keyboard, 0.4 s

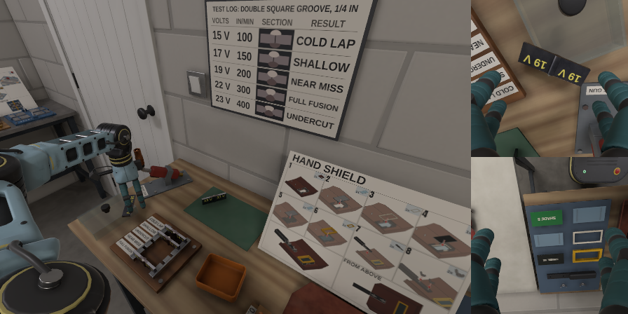R 440 293 -166, 0 100 0, -77 0 64, 112, tips 19 -66 131, 19 66 131, -19 66 131, -19 -66 131. L -336 509 550, 0 100 0, -50 0 87, 101, tips 19 59 131, 19 -58 131, -19 -58 131, -19 59 131. Base. Head 40 33. Camera 1409, 0 55 84, 100 0 0

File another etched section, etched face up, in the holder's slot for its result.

L> d3 f9 s2 e15
